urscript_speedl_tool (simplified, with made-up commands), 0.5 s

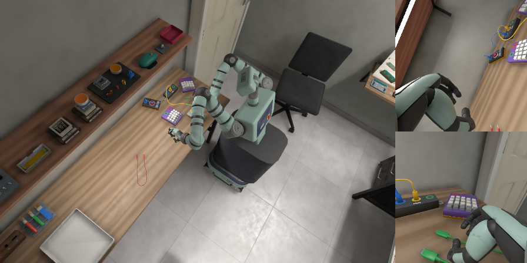R 136 1499 1066, -62 78 -2, -3 0 100, 13, tips 14 21 90, 14 58 92, 5 36 62. L -4 1292 625, -45 89 1, 62 33 -71, 14, tips 14 -21 90, 14 -58 91, 5 -36 62. Base. Camera 1533, 10 88 46, 99 -12 0

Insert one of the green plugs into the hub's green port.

right: speedl(in_tool([0.017, 0.023, 0.085, 0.03, -0.01, -0.03]), a=5)
right: rq_move(222)
right: set_thumb([0.000, 0.002, -0.002])
right: set_index([0.001, -0.005, -0.001])
right: set_middle([0.000, 0.000, 0.000])
left: speedl(in_tool([0.000, 0.000, 0.000, 0.00, 0.00, 0.00]), a=5)
left: rq_move(210)
left: set_thumb([0.000, 0.000, 0.000])
left: set_index([0.000, 0.000, 0.000])
left: set_middle([0.000, 0.000, 0.000])
set_base([0.000, 0.000, 0.000])
